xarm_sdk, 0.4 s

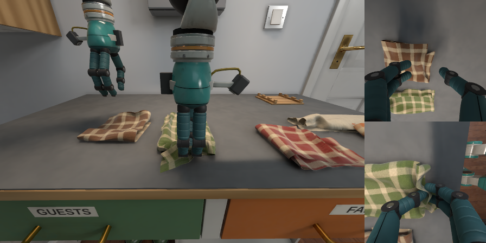R 394 -13 198, -1 1 -100, -100 0 1, 0, tips 0 -5 142, 12 7 144, -12 8 145. L 560 188 278, 1 0 -100, 100 -3 1, 51, tips 0 35 146, 12 -34 147, -12 -34 146. Base. Head 0 25. Camera 191 0 345, 91 0 -42, 0 -100 0
right.set_servo_cartesian([394.1, -12.7, 197.5, 179.7, 0.4, -89.8])
right.set_gripper_position(0)
right.move_thumb(0.0, -4.7, 141.5)
right.move_index(11.5, 6.7, 144.3)
right.move_middle(-11.5, 7.8, 144.6)
left.set_servo_cartesian([560.2, 188.2, 277.9, 179.5, -0.2, 88.4])
left.set_gripper_position(347)
left.move_thumb(0.0, 34.9, 145.7)
left.move_index(11.5, -33.7, 146.6)
left.move_middle(-11.5, -33.7, 146.4)
base.move(0.0, 0.0, 0.0)
head.move(0.0, 25.0)

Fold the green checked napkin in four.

right.set_servo_cartesian([400.4, -12.7, 213.6, 179.7, 0.4, -89.8])
right.move_thumb(0.0, 11.3, 132.5)
right.move_index(11.5, -6.3, 138.0)
right.move_middle(-11.5, -7.2, 137.5)
left.set_servo_cartesian([560.4, 188.1, 278.1, 179.5, -0.2, 88.3])
left.set_gripper_position(351)
left.move_index(11.5, -33.6, 146.7)
left.move_middle(-11.5, -33.8, 146.4)
base.move(0.0, 0.1, 0.0)
